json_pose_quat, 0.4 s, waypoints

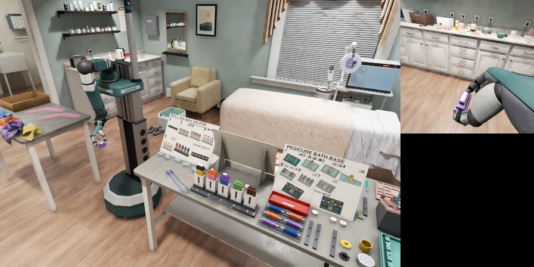R 373 264 124, 1 56 -83, 100 -3 -1, 25, tips 15 19 124, 15 74 125, 6 45 63. Base. Camera 1125 1635 958, -72 -51 -46, -58 81 1
{"arm": {"position": [0.373, 0.264, 0.124], "rotation": [0.208, -0.689, -0.663, -0.206], "gripper": 0.025, "thumb": [0.015, 0.019, 0.124], "index": [0.015, 0.074, 0.125], "middle": [0.006, 0.045, 0.063]}, "base": [0.000, 0.000, 0.000]}

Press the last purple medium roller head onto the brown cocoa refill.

{"arm": {"position": [0.374, 0.264, 0.124], "rotation": [0.208, -0.690, -0.663, -0.205], "gripper": 0.010, "thumb": [0.017, 0.045, 0.118], "index": [0.018, 0.048, 0.118]}, "base": [0.131, 0.006, 0.087]}
